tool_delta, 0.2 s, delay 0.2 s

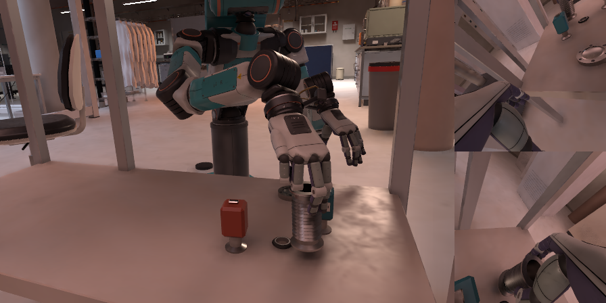R 120 218 473, 0 100 0, 23 0 -97, 49, tips 15 14 122, 24 77 123, 6 79 123, -8 30 72, -16 31 63. L 299 279 869, 0 100 0, -42 0 91, 93, tips 15 10 122, 21 -103 119, 4 -105 123, -13 -106 119, -28 -102 98. Camera 777, -1 27 96, 100 5 0

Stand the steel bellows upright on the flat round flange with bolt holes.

R495414475500500488485t501513498i499494500m500494499r500499495l500499495 L499502500500500500500
